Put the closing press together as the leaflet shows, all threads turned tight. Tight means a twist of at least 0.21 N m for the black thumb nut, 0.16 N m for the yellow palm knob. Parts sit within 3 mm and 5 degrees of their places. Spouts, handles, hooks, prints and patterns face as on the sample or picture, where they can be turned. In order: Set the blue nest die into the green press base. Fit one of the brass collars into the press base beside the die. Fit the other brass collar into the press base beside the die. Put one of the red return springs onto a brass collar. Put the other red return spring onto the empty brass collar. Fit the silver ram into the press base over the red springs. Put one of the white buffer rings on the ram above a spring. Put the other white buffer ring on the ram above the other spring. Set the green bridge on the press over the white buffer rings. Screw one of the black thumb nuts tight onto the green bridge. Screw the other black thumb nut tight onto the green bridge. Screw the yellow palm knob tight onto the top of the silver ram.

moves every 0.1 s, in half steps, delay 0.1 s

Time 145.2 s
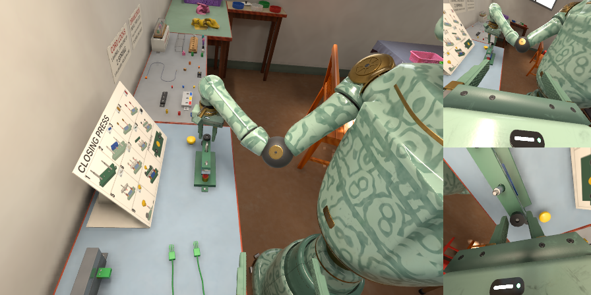C544 R501656421499600500400499499038e554622376 L535605292510518598599489492110e593628228

R500500500500386500500e515522529
R500498500500386500500
R502498501498386499500
R502500501498386499500
R500500500499386502500
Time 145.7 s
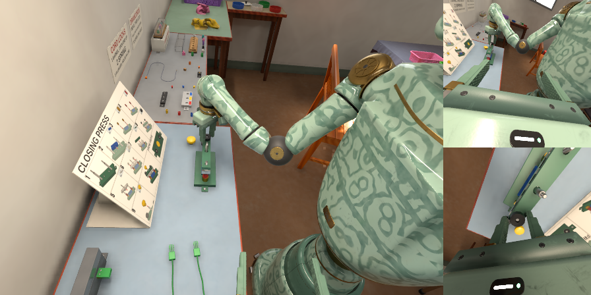C544 R501656421500600500450499414038e557627383 L535605292510518598599489492110e593628228

R500500500499386502500e505506508
R502498501500386500500e498500499
R501498498500386500500e497498498
R500500500500386500500e500500500
R500500500500386500500e500500500
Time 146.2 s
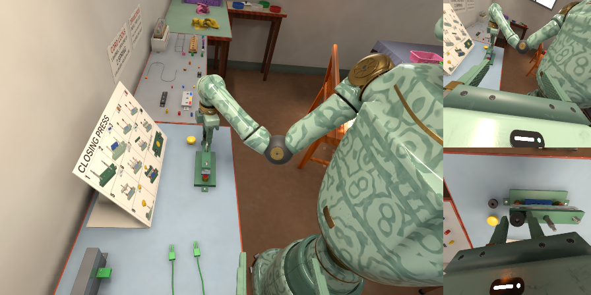C544 R501656421499600499548500412038e557628384 L535605292510518598599489492110e593628228

R502500501500386500500e502502501
R500498500500386500500e500500500
R502498501500386500500e500500500
R500498500500384500500e501500498
R502500501499384502500e502502501
